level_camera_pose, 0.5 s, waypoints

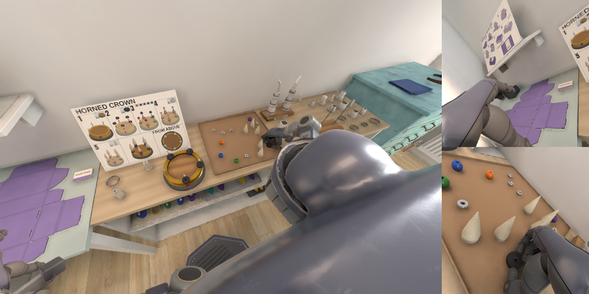R 265 634 510, -8 99 -8, -72 0 69, 17, tips 17 23 106, 17 67 108, 6 44 74, -10 40 66, -21 39 60. L -485 433 22, -46 83 33, 67 56 -49, 96, tips 15 12 123, 21 -106 124, 4 -106 125, -13 -107 122, -28 -104 102. Base. Head -37 52. Camera 635, 0 78 62, 100 0 0
R566658378492599492428500569017t500500500i500500500m500500500r500500500l500500500 L379608255454583533567556451096t500500500i500500500m500500500r500500500l500500500 B500500500 E500500

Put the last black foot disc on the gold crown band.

R566655378492599492428500569001t500507499i501494497m500500494r500500495l501500497
